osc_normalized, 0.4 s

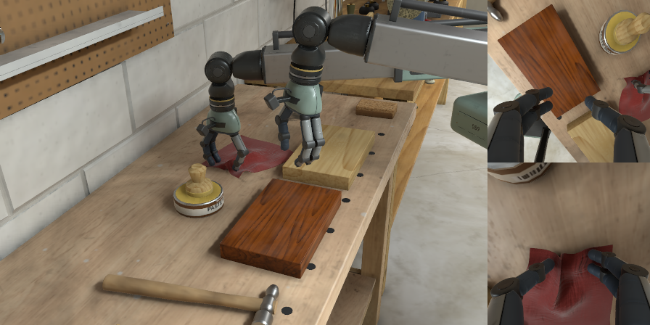R 657 -473 17, 1 -1 -100, 55 -84 1, 49, tips 0 -30 144, 12 37 146, -12 36 147. L 590 -214 154, 11 -7 -99, 17 -98 8, 48, tips 0 33 146, 12 -32 147, -12 -32 147. Camera 969 612 615, -28 -84 -47, -94 34 -5

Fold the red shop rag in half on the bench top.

[0.000, -0.002, 0.005, 0.000, 0.000, 0.000, 0.49, 0.000, 0.006, 0.008, 0.000, -0.035, -0.006, 0.000, -0.033, 0.000, 0.000, 0.000, 0.000, 0.000, 0.000, 0.000, 0.24, 0.000, 0.000, 0.000, 0.000, 0.000, 0.000, 0.000, 0.000, 0.000]
